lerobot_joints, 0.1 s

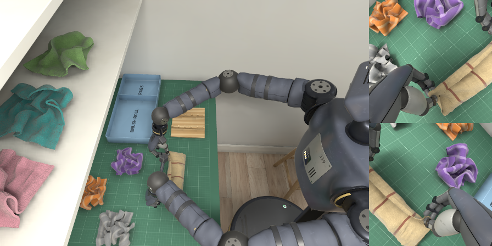R joints 79 28 -93 58 90 -69 20, 622 -181 837, -50 0 -86, 84 22 -49, 0, tips 15 41 123, 23 56 124, 7 55 124, -11 42 58, -22 41 52. L joints 76 11 -88 57 79 -72 40, 604 22 832, -50 -5 -86, -86 15 49, 1, tips 16 -40 123, 24 -57 125, 7 -56 124, -10 -42 58, -22 -42 52. Torso joints 678. Base. Camera 513 447 1840, 3 -63 -78, -100 -4 0
{"right_j1.pos": 78.9, "right_j2.pos": 27.6, "right_j3.pos": -92.7, "right_j4.pos": 58.3, "right_j5.pos": 89.6, "right_j6.pos": -69.0, "right_j7.pos": 19.6, "right_grip.pos": 0, "right_thumb_x.pos": 15.2, "right_thumb_y.pos": 41.4, "right_thumb_z.pos": 123.2, "right_index_x.pos": 23.3, "right_index_y.pos": 55.8, "right_index_z.pos": 124.3, "right_middle_x.pos": 6.6, "right_middle_y.pos": 54.9, "right_middle_z.pos": 124.3, "right_ring_x.pos": -10.5, "right_ring_y.pos": 42.2, "right_ring_z.pos": 57.5, "right_little_x.pos": -21.8, "right_little_y.pos": 41.3, "right_little_z.pos": 52.4, "left_j1.pos": 75.8, "left_j2.pos": 11.1, "left_j3.pos": -88.1, "left_j4.pos": 56.5, "left_j5.pos": 79.5, "left_j6.pos": -71.6, "left_j7.pos": 40.2, "left_grip.pos": 2, "left_thumb_x.pos": 15.5, "left_thumb_y.pos": -39.9, "left_thumb_z.pos": 122.6, "left_index_x.pos": 23.7, "left_index_y.pos": -56.5, "left_index_z.pos": 124.5, "left_middle_x.pos": 6.5, "left_middle_y.pos": -56.1, "left_middle_z.pos": 123.8, "left_ring_x.pos": -10.4, "left_ring_y.pos": -42.2, "left_ring_z.pos": 57.8, "left_little_x.pos": -21.9, "left_little_y.pos": -41.6, "left_little_z.pos": 52.5, "t1.pos": 678.4, "forward.pos": 0.0, "left.pos": 0.0, "turn_left.pos": 0.0}

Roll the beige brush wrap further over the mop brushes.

{"right_j1.pos": 78.1, "right_j2.pos": 25.5, "right_j3.pos": -92.4, "right_j4.pos": 53.9, "right_j5.pos": 90.6, "right_j6.pos": -69.9, "right_j7.pos": 17.3, "right_grip.pos": 0, "right_thumb_x.pos": 15.4, "right_thumb_y.pos": 44.4, "right_thumb_z.pos": 122.2, "right_index_x.pos": 22.9, "right_index_y.pos": 54.9, "right_index_z.pos": 124.1, "right_middle_x.pos": 6.4, "right_middle_y.pos": 53.6, "right_middle_z.pos": 123.9, "right_ring_x.pos": -10.7, "right_ring_y.pos": 42.4, "right_ring_z.pos": 57.3, "right_little_x.pos": -21.4, "right_little_y.pos": 41.3, "right_little_z.pos": 52.4, "left_j1.pos": 75.4, "left_j2.pos": 9.1, "left_j3.pos": -87.8, "left_j4.pos": 52.1, "left_j5.pos": 80.5, "left_j6.pos": -72.4, "left_j7.pos": 37.6, "left_grip.pos": 0, "left_thumb_x.pos": 15.9, "left_thumb_y.pos": -42.2, "left_thumb_z.pos": 121.9, "left_index_x.pos": 23.4, "left_index_y.pos": -55.3, "left_index_z.pos": 124.1, "left_middle_x.pos": 6.5, "left_middle_y.pos": -54.9, "left_middle_z.pos": 123.4, "left_ring_x.pos": -10.6, "left_ring_y.pos": -42.3, "left_ring_z.pos": 57.6, "left_little_x.pos": -21.3, "left_little_y.pos": -41.4, "left_little_z.pos": 53.0, "t1.pos": 678.4, "forward.pos": 0.0, "left.pos": 0.0, "turn_left.pos": 0.0}
